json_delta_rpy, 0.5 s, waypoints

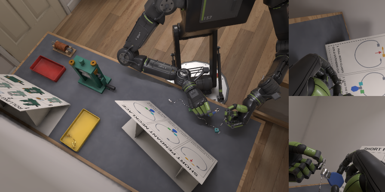R 481 -91 948, 76 43 -49, 58 -11 81, 12, tips 17 28 107, 17 65 108, 7 45 63, -10 43 56, -22 42 51. L 505 -54 975, -2 -100 4, -83 4 56, 0, tips 17 -38 107, 19 -52 108, 7 -45 62, -10 -43 56, -22 -42 51. Base. Camera 778 -302 1871, -43 -7 -90, 10 99 -12

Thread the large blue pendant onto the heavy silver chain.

{"right": {"position": {"x": 22.9, "y": 19.9, "z": -9.6}, "rotation": {"roll": 0.8, "pitch": 0.3, "yaw": -0.2}, "grip": 0.00, "thumb": {"thumb_x": 0.3, "thumb_y": 5.6, "thumb_z": -2.9}, "index": {"index_x": 1.0, "index_y": -7.5, "index_z": -2.9}, "ring": {"ring_x": -0.1, "ring_y": 0.2, "ring_z": -0.3}, "little": {"little_x": 0.3, "little_y": 0.0, "little_z": 0.0}}, "left": {"position": {"x": -1.9, "y": 1.1, "z": 1.6}, "rotation": {"roll": -4.5, "pitch": -0.4, "yaw": 3.2}, "thumb": {"thumb_x": 5.8, "thumb_y": -17.8, "thumb_z": -8.5}, "index": {"index_x": 5.0, "index_y": 19.9, "index_z": -20.0}, "middle": {"middle_x": 0.0, "middle_y": 0.0, "middle_z": -0.1}, "ring": {"ring_x": -0.2, "ring_y": -0.3, "ring_z": 0.5}, "little": {"little_x": 0.4, "little_y": -0.1, "little_z": -0.1}}}
